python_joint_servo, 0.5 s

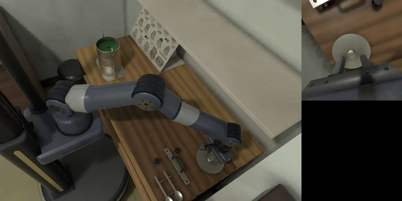R joints 43 70 38 1 72 -39, 529 -440 42, 1 0 -100, 8 100 1, 44. Torso joints 453. Base. Camera 69 -564 907, 35 48 -80, 86 -51 7
arm.servo_j([0.757, 1.224, 0.667, 0.009, 1.248, -0.682])
arm.gripper.move(0.044)
torso.move(0.453)
base.move(0.000, 0.000, 0.000)

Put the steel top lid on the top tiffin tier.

arm.servo_j([0.757, 1.243, 0.670, 0.009, 1.225, -0.681])
